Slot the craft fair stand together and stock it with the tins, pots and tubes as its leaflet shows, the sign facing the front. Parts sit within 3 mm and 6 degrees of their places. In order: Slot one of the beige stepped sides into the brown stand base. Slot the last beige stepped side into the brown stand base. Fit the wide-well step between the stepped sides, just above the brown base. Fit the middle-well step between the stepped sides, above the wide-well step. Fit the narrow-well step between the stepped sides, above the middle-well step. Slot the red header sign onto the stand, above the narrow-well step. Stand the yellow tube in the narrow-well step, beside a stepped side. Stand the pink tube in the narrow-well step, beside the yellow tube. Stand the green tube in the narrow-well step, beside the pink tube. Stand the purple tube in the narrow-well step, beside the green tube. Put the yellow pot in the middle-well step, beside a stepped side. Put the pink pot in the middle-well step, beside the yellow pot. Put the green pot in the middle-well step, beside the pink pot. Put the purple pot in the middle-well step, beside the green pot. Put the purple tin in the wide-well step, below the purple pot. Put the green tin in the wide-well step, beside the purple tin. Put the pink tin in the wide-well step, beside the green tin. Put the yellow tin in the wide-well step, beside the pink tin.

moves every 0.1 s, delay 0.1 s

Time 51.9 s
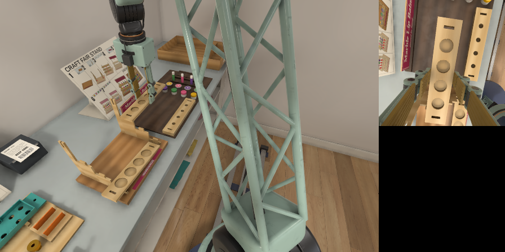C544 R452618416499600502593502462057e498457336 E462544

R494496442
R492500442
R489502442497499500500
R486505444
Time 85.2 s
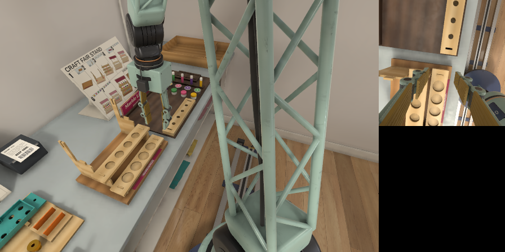C544 R470627390498600498593501462067e507451326 E462544

R530510550
R527512551
R524515551
R520518549
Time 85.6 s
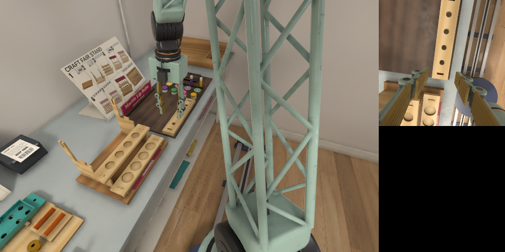C544 R482631410498600498593501462070e510456340 E462544

R515521546
R510520535
R506517521
R502512509
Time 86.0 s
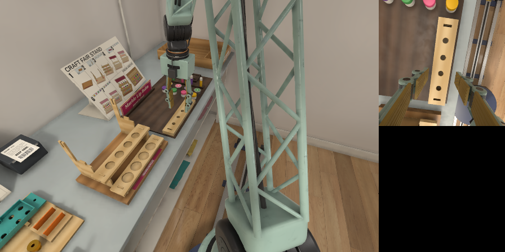C544 R489638428499600498593500462070e511465355 E462544

hold
hold
R500500500
hold
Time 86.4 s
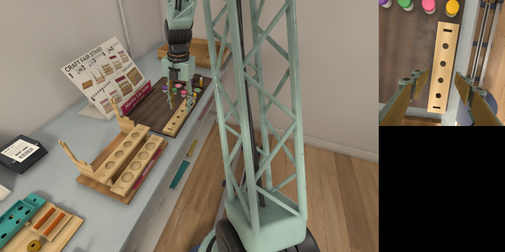C544 R490641431499600499593500462070e511466358 E462544

R500504500
R500508500
R500515500
R500521500
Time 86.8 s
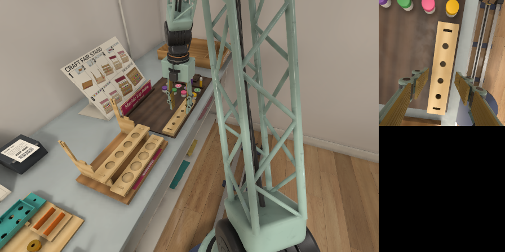C544 R490643431500600500593500462070e510467359 E462544

R499522500
R499516500
R500509500
hold
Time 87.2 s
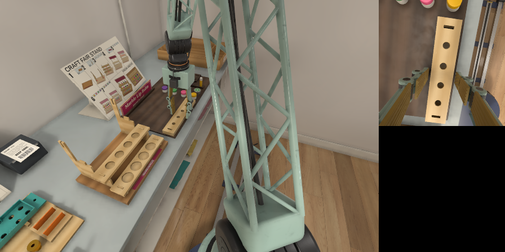C544 R490651431500600500593500462070e509471364 E462544

hold
hold
R500500500500500500460
R500500500500500500460
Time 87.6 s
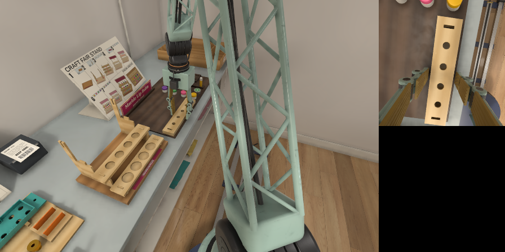C544 R490651431500600500593500462070e509471364 E462544

R500500500500500500460
R500500500500500500460
R500500500500500500490
R500500500500500500490
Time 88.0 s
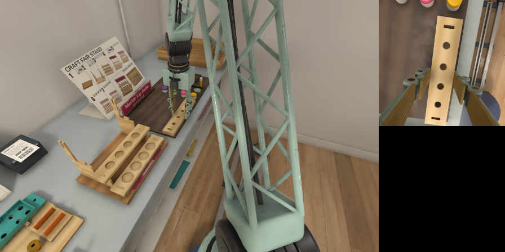C544 R490651431500600500593500462057e509471364 E462544

R500500500500500500490
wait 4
R500494500
R499486498
R496475491
R491467482
R485465471
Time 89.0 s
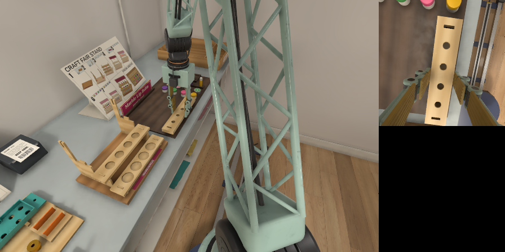C544 R489646429499600500593501462057e509468360 E462544

R480466463
R475471460
R472474459
R469477459
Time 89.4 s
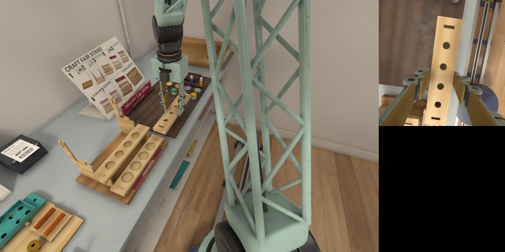C544 R481633416500600502592501462057e508458343 E462544

R467478459
R464481460
R461483461
R459485463497500501500
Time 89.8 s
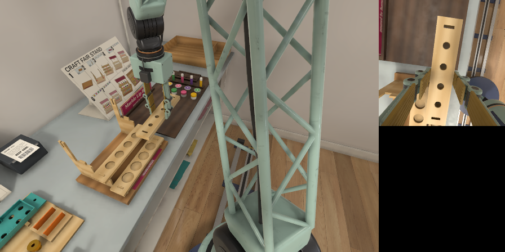C544 R468624399501600502593500462057e505452327 E462544

R458486464
R456488466
R454489467
R453492469
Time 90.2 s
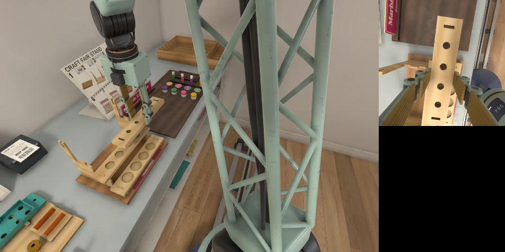C544 R451618384501600502593499462057e500449317 E462544

R452495470
R454500473
R459504478
R472508486
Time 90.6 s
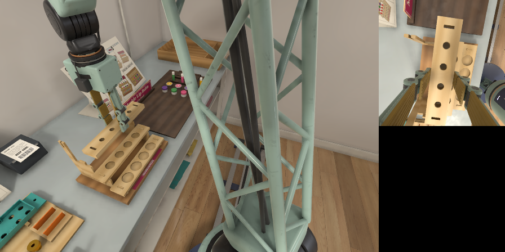C544 R432615372502600501593499462057e493450311 E462544

R484510492
R494507497
hold
hold
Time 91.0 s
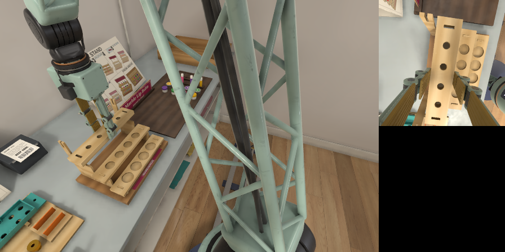C544 R424619367501600500593499462057e488452312 E462544

hold
R499503500
R500506500
R500508501
